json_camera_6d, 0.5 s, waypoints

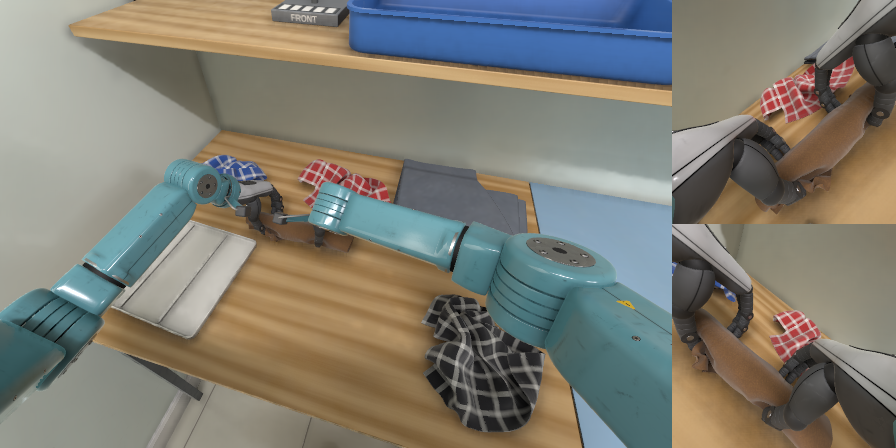R -34 16 682, -17 62 77, 15 -75 64, 47, tips 15 16 124, 21 78 125, 4 78 125. L -153 -10 705, 17 69 71, -40 71 -59, 46, tips 15 -17 125, 21 -77 126, 4 -77 126. Base. Head 9 49. Camera 1324, 0 -66 -75
{"right": {"position": [-0.034, 0.016, 0.682], "rotation": [-0.974, -0.222, -0.035, 0.148, -0.752, 0.642], "gripper": 0.047, "thumb": [0.015, 0.016, 0.124], "index": [0.021, 0.078, 0.125], "middle": [0.004, 0.078, 0.125]}, "left": {"position": [-0.153, -0.010, 0.705], "rotation": [0.902, 0.183, -0.391, -0.398, 0.705, -0.587], "gripper": 0.046, "thumb": [0.015, -0.017, 0.125], "index": [0.021, -0.077, 0.126], "middle": [0.004, -0.077, 0.126]}, "base": [0.000, 0.000, 0.000], "head": [0.151, 0.851]}

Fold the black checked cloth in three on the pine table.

{"right": {"position": [-0.033, 0.014, 0.685], "rotation": [-0.974, -0.223, -0.036, 0.149, -0.752, 0.642], "gripper": 0.062, "thumb": [0.015, 0.008, 0.124], "index": [0.021, 0.086, 0.125], "middle": [0.004, 0.086, 0.125]}, "left": {"position": [-0.153, -0.013, 0.707], "rotation": [0.902, 0.184, -0.391, -0.398, 0.706, -0.586], "gripper": 0.062, "thumb": [0.015, -0.008, 0.125], "index": [0.021, -0.086, 0.126], "middle": [0.004, -0.086, 0.126]}, "base": [0.000, 0.000, 0.000], "head": [0.152, 0.851]}
